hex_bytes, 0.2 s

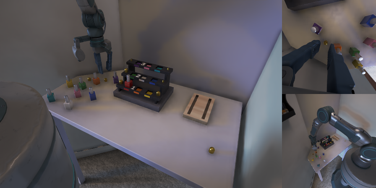R -204 405 761, 0 100 -1, -83 0 -56, 27. Camera 475, -1 59 81, 100 1 0

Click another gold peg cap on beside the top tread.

7EC802878800800800B44
